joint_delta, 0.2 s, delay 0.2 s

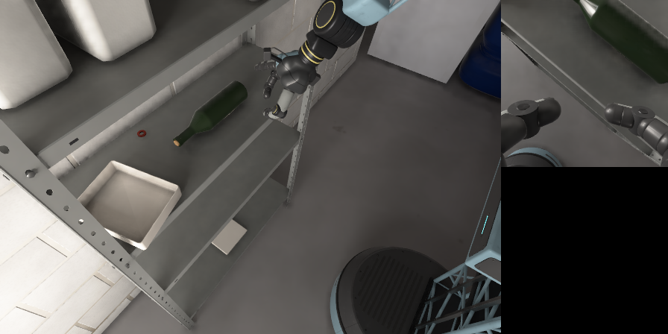R joints 4 26 10 117 52 14 7, 748 125 135, 44 30 -85, 61 -79 4, 44, tips 0 -37 161, 30 125 157, 0 31 160, -30 125 157. Torso joints 661. Camera 400 650 701, 36 -47 -81, -79 -61 0

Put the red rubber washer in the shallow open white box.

R360515421471372456707498t500502497i500500500m500499500r500500500 T501
